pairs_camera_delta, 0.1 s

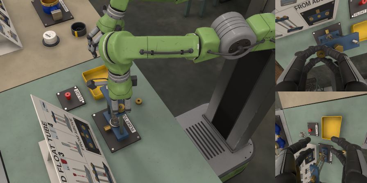R -129 -148 1073, -36 71 60, 80 -10 60, 54, tips 18 -35 147, 18 35 147, -18 35 147, -18 -35 147. L -53 47 925, -2 61 79, -14 -78 60, 0, tips 19 6 147, 18 -6 147, -18 -6 146, -18 6 146. Base. Camera 962, 2 -61 -79

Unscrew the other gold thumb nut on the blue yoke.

R: position x=+0 y=+0 z=+0 grip=+1 thumb thumb_x=+0 thumb_y=+1 thumb_z=+0 index index_x=+0 index_y=+1 index_z=+0 middle middle_x=+0 middle_y=+1 middle_z=+0 ring ring_x=+0 ring_y=+0 ring_z=+0 | L: position x=+0 y=+0 z=+0 rotation rx=+0.7 ry=-17.8 rz=-23.2 grip=+1 thumb thumb_x=-1 thumb_y=-12 thumb_z=-6 index index_x=+0 index_y=+17 index_z=-9 middle middle_x=+0 middle_y=+16 middle_z=-8 ring ring_x=+0 ring_y=-15 ring_z=-8 | base forward=+0 left=+0 turn_left=+0.0
